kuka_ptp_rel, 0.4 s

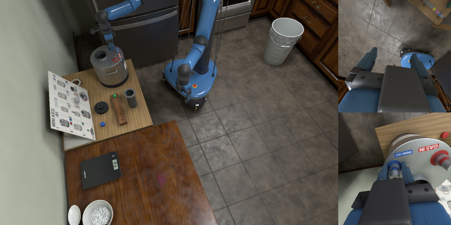R joints -13 61 40 0 -101 -147, 716 -70 227, -1 0 -100, 35 94 -1, 38. L joints 30 27 79 0 -106 -30, 526 472 93, 0 0 -100, 0 -100 0, 94. Torso joints 665. Base. Camera 1099 1118 1250, -30 -43 -85, -79 61 -3

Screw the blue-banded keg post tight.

R: PTP_REL {A1 -0.02, A2 0.12, A3 -0.30, A4 -0.01, A5 0.17, A6 0.00}
R: GRIP(0.0)
L: PTP_REL {A1 0.02, A2 0.04, A3 -0.09, A4 0.01, A5 0.04, A6 -0.01}
